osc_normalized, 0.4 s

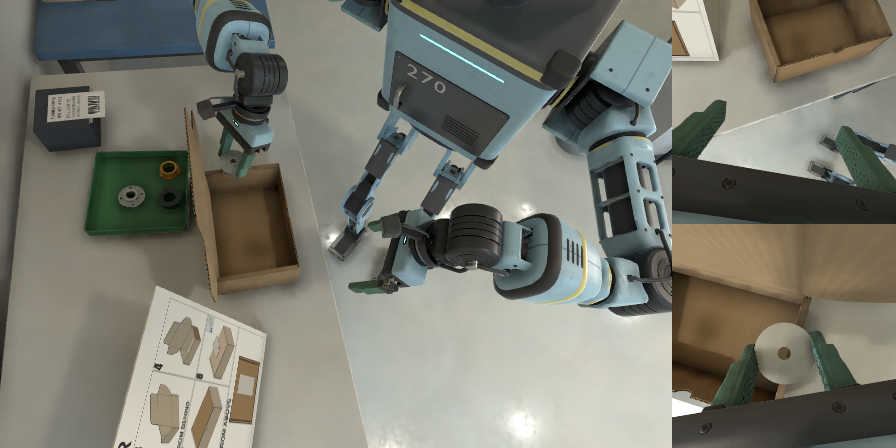R 457 -282 124, 36 -9 -93, -26 -96 -1, 51. L 499 58 201, 16 -54 -83, -96 -28 0, 110. Base. Camera 805 96 859, -44 -15 -89, -56 82 13

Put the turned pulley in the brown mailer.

[0.415, 0.424, -0.014, -0.004, 0.009, -0.181, 0.22, 0.000, 0.000, 0.000, 0.000, 0.000, 0.000, -1.00, 0.000, 0.000, 0.000]
